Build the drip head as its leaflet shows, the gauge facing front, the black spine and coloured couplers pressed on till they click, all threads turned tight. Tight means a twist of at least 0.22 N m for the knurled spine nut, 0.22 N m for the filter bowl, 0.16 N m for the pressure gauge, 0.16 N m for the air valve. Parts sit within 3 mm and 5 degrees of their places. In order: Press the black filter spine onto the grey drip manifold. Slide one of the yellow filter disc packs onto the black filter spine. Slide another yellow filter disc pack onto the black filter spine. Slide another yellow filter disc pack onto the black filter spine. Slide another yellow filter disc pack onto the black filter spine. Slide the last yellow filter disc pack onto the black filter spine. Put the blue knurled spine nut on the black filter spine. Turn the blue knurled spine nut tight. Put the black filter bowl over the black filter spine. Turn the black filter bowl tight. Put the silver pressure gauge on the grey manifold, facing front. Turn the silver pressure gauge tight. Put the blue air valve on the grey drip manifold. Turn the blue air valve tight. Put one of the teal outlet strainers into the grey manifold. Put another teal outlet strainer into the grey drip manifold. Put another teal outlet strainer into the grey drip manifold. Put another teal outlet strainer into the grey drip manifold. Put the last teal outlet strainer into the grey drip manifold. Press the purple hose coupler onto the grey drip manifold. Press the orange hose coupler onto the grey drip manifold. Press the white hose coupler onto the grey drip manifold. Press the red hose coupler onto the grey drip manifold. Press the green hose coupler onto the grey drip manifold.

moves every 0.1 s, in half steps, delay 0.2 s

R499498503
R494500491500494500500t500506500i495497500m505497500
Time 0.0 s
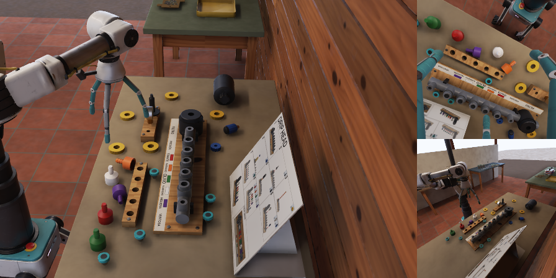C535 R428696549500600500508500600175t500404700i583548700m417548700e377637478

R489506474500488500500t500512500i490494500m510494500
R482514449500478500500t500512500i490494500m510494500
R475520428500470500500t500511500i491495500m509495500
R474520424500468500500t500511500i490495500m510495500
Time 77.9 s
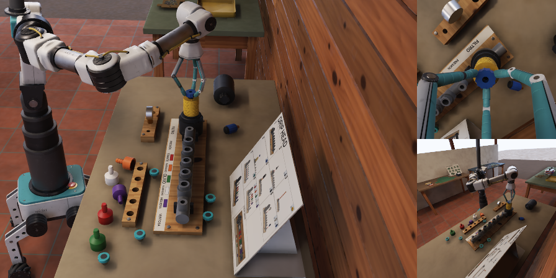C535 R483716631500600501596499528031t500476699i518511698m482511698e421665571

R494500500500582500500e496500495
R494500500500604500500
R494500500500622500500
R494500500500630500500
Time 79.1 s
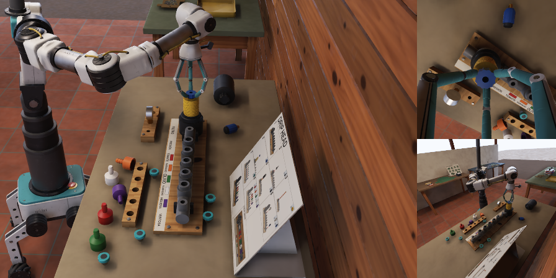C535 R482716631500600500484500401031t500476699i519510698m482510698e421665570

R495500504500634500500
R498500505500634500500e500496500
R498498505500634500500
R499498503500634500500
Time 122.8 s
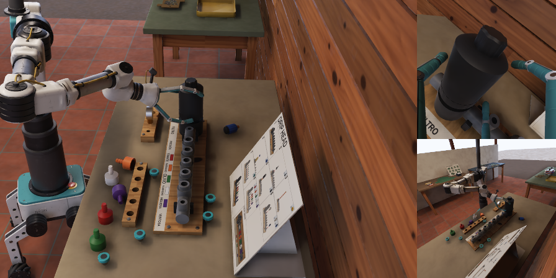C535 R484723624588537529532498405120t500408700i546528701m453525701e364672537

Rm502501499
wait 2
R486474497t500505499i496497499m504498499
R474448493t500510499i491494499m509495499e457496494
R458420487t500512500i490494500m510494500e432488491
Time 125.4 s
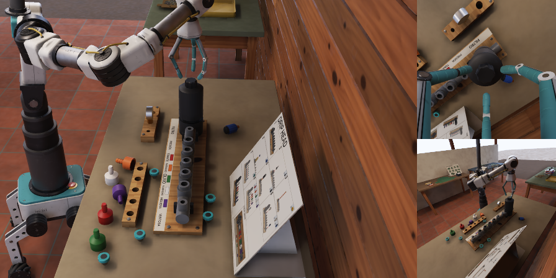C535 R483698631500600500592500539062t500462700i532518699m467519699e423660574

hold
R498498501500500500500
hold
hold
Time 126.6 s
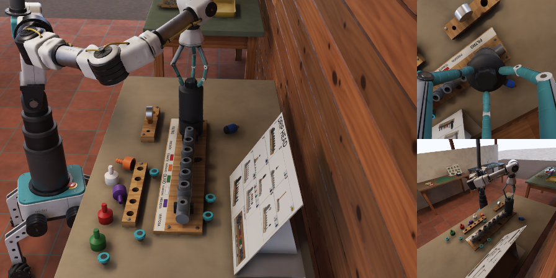C535 R483704631500600500592500539047t500469699i525515698m475515698e422660573

hold
Rt500501501i500500501m501499501
Rt500505500i497498501
R498498501500502500500
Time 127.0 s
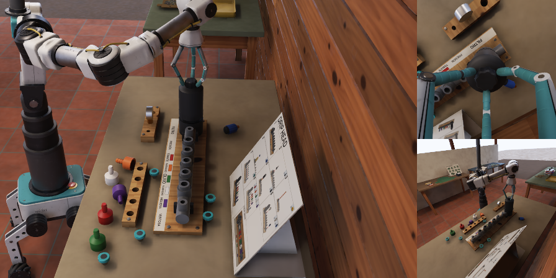C535 R483705631500600500592500539049t500469700i526515699m474516699e422660573

R498498501500506500500t500501500i499500500m501500500
R498498501500514500500t500510497i489494496m512493496
R497496503500530500500t500519494i477487492m523487492
R497496503500552500500t500525491i470483488m530482488
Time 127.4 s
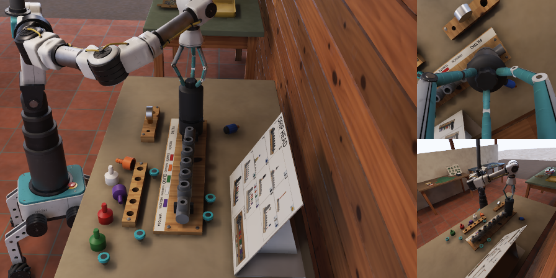C535 R483705631500600500593500536041t500473700i523513699m478513699e422660573

R497496503499582498500
R497496503499608498500t500524492i470484488m528481488
R499496503500624500500
R499496503500628500500e501494502
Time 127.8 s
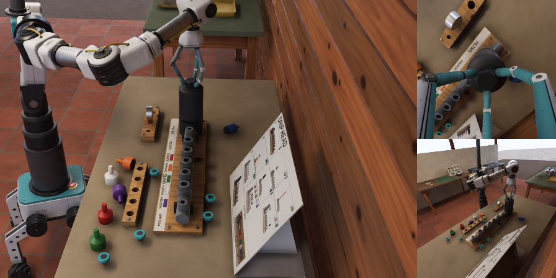C535 R483705631500600500600500501038t500475698i522512699m479514699e422661573

R498496501500630500500
R498496501500630500500
R498496501500632500500
R498496501500632500500
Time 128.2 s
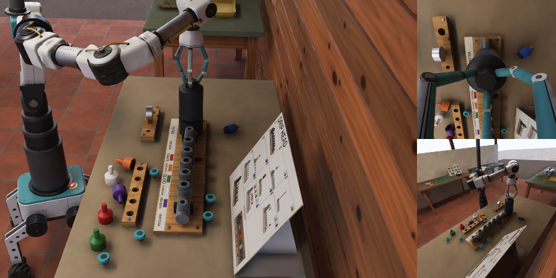C535 R483705631500600500570500429038t500475698i522512699m479513699e422660573

R498496501500632500500
R498496501500632500500e500498500
R498496501500630500500
R496496502500630500500m528480488
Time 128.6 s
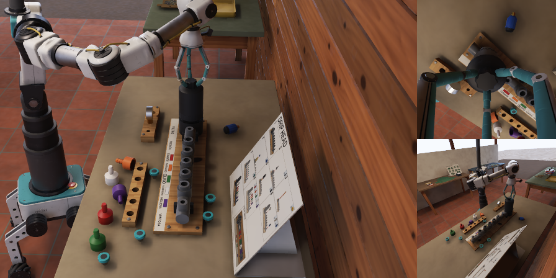C535 R483705631500600500496500400038t500475698i522512699m479513699e422660573

R496496502500630500500
R496496502500632500500
R496496502500632500500e499498498
R496496502500632500500
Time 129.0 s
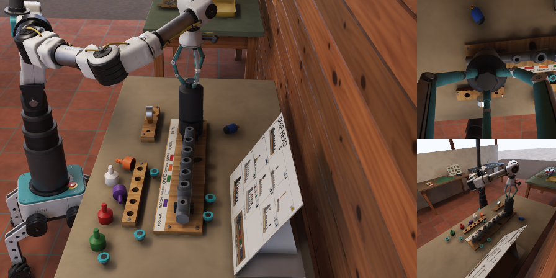C535 R483705631499600500418500442038t500475698i522513699m479513699e422660572

R496496502500630500500
R496496502498630501500
R496496502498630501500e497498497
R496496502500632500500
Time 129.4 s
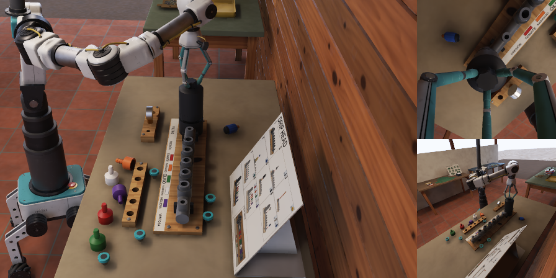C535 R483705631500600501400500510038t500475698i522513699m479513699e421660572

R496496502500632500500
R496496502500632500500
R497496503500630500500
R497496503500630500500e500498500
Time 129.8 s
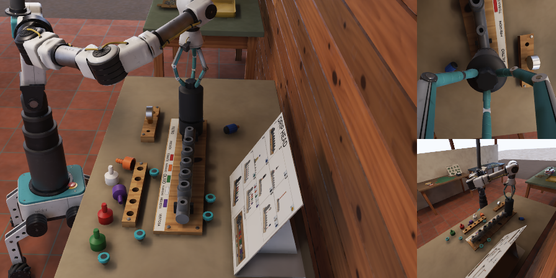C535 R483705631500600501439499579038t500475698i522513699m479513699e421660572

R496496502500632500500
R496496502500628500500
R497496503500612500500
R499496503500588500500
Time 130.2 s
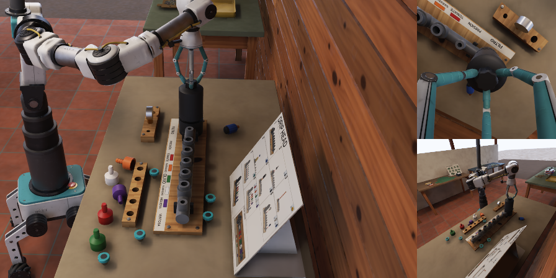C535 R483706631500600500525500597038t500475698i521513699m479513699e421659572

R499496503500554500500
hold
hold
hold
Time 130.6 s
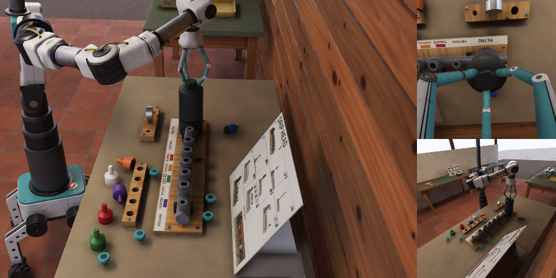C535 R483706631500600500561500579038t500475698i522513699m479512699e421659572

hold
Rt500512497i485491495m515490495
R496496502500496500500t500501500i500500501m500500501
R496496502500484500500t500499500i501501500m499500500
R496496502500470500500t500499500i501501500m499501500e497494497
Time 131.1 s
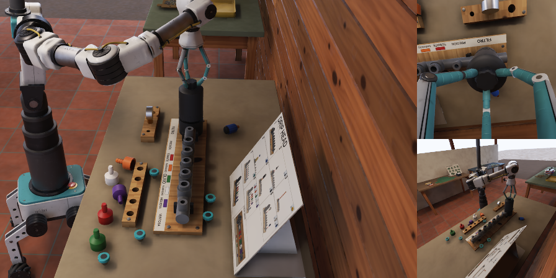C535 R483706631500600500561499579040t500473699i523514699m477513699e421659572

R496498502498444501500t500499499i502500499m499501499
R498498501500420500500t500498500i502500500m499502500
R496498502500396500500t500498500
R498498501500380500500i501501500m499501500
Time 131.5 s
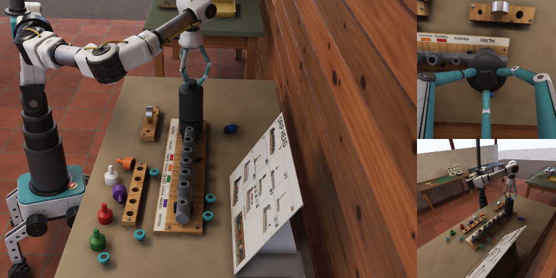C535 R483706631500600500535500594044t500472698i524514699m476514699e421658572

R496496502499370498500i502501500m498501500
R497496503499366498500t500499500m498501500
R496496502500366500500t500498501
R496496502500366500500e500498500
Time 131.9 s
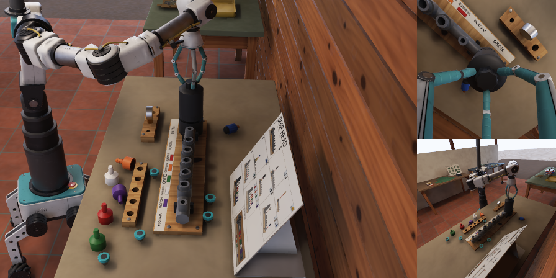C535 R483706631500600500450500586048t500470699i526515699m474515699e421660572

R498496501500366500500
R496496502499366498500m499500500
R496498502499366498500
R496498502500366500500
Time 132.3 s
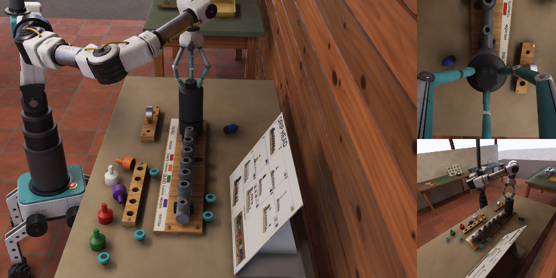C535 R483705631500600500402500521050t500468700i527515699m473515699e421659572

R498496501500366500500
R496496502500366500500e500498500
R496498502500366500500
R496498502500366500500
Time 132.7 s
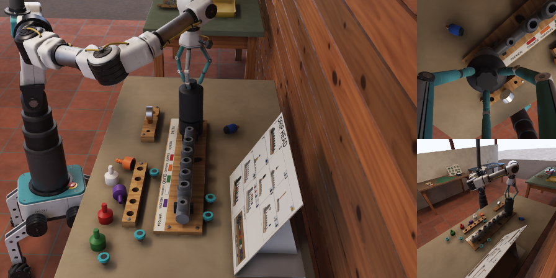C535 R483705631500600500413500450050t500468700i527515699m473515699e422660572

R496498502502364499500
R499498503502364499500
R498498501500366500500
R498496501500366500500
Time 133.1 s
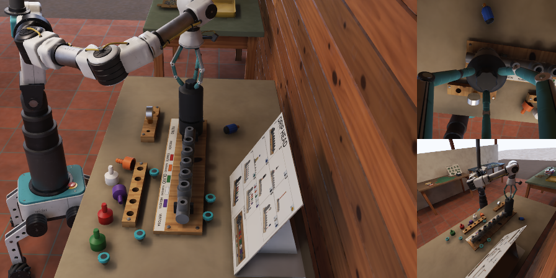C535 R483706631500600500480500402050t500468700i527515699m473515699e422660572

R496496502500366500500e500496500
R496496502500370500500
R496496502499386498500
R497498503500410500500
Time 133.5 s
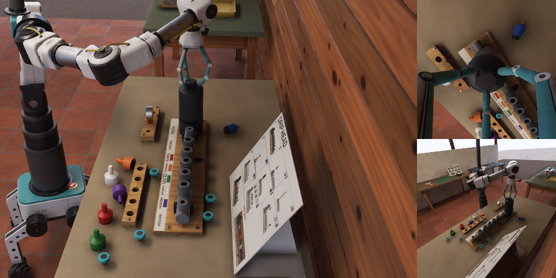C535 R483705631500600500566500425050t500468700i527515699m473515699e422660573

R498498501500444500500
R498498501
hold
hold
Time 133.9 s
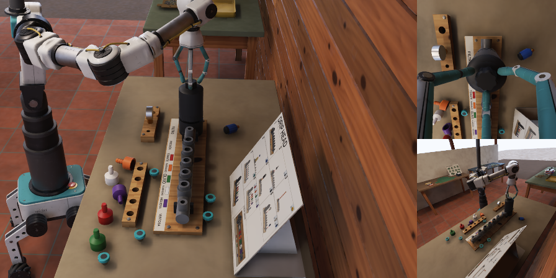C535 R483706631500600500587500450050t500468700i527515699m473515699e422660573

hold
R496496502500502500500t500505500i497498500m504498500
R496496502500504500500
R496496502500508500500t500505500
R497498503500514500500t500503500i497498501m503498501
R497498503500530500500t500509498i490494498m510494498
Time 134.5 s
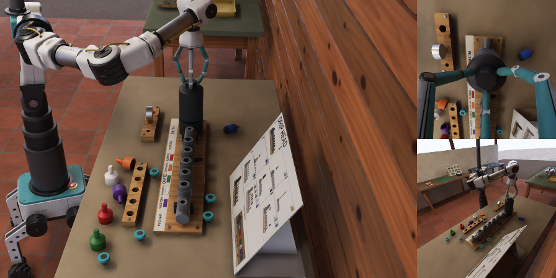C535 R483705631500600500586500449043t500472700i524514699m476514699e422660573

R498498501500554500500t500518495i478488493m521488493
R498498501500586500500t500524492i471484488m529483488
R498498501499614498500t500520493i474486490m525485490
R498498501499632498500t500518494i477488491m522486491e496498495
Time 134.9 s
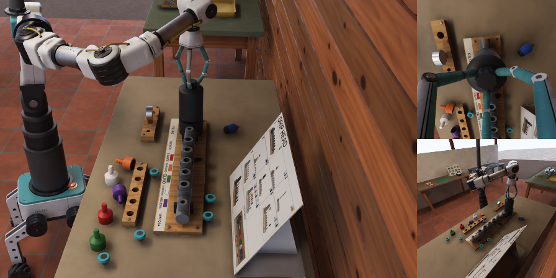C535 R482706631499600500572500430038t500475699i523513699m478513699e422661573

R498496501499638498500i477488492m521486492
R498496501500640500500t500520494i475486491m524485491
R496496502500640500500t500523493i472485489m528483489
R496496502500640500500i472484489
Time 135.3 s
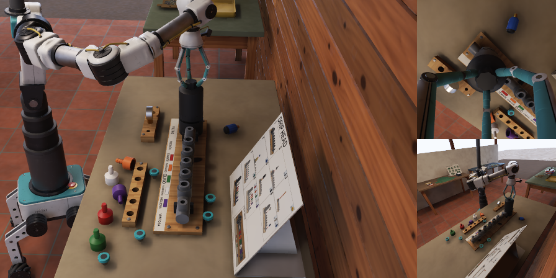C535 R483706631500600500500500400038t500475699i522513699m478513699e422660572

R496496502500640500500e496500495
R496498502500640500500t500522493m527483489
R496496502500640500500
R496496502500640500500
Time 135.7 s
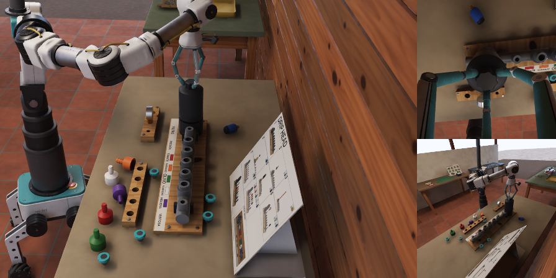C535 R483706631500600500423500436038t500475699i522513699m479513699e421660572

R496496502500640500500e500496500
R496496502500640500500
R496496502500640500500
R496498502500640500500
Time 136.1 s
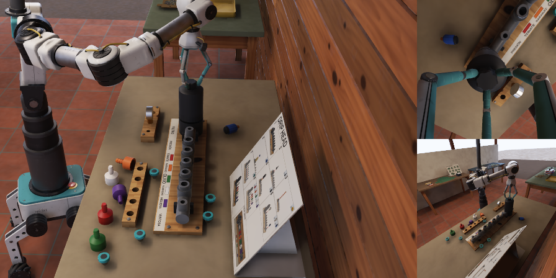C535 R483706631500600501402500517038t500475698i522513699m479513699e421660572

R497498503498640501500
R497496503498640501500e501496502
R497496503500640500500
R496496502500640500500
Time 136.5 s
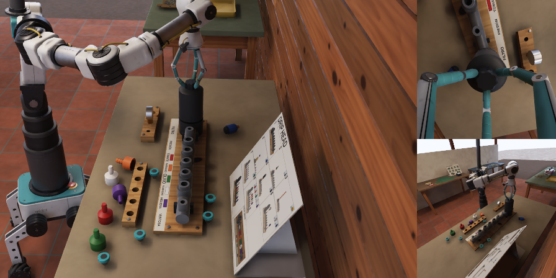C535 R483706631500600500460500592038t500475698i522512699m479513699e421660572

R496498502500636500500
R499498503500620500500
R497496503500594500500
R497496503500558500500
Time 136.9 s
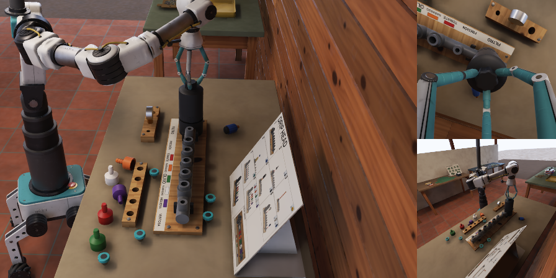C535 R483706631500600500541500591038t500475698i522512699m479513699e421659572

hold
hold
Ri471485488m527482488
hold
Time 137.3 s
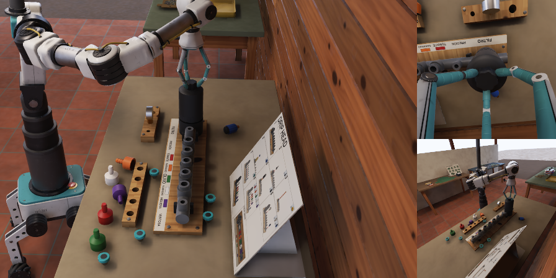C535 R483706631500600500562500578038t500475698i522512699m479513699e421660572

Rt500517495i478488492m521487492
Rt500506499i493496498m507496498
R498496501500496500500t500499500i501500500m500501500
R498496501500486500500t500499500i501501500m499501500
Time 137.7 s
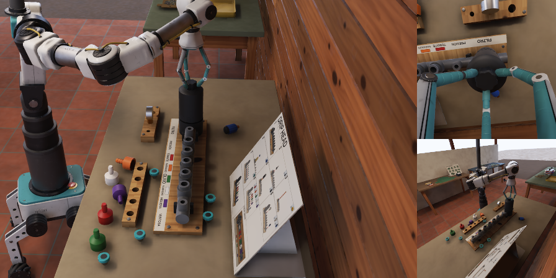C535 R483706631500600500562500578039t500474699i522513699m478512699e421660572

R496496502500470500500t500499500i502501500m499501500
R496498502500446500500t500499500i502501500m499502500e497494497
R496498502500422500500t500498500i502501500m498502500
R498498501500396500500t500498500
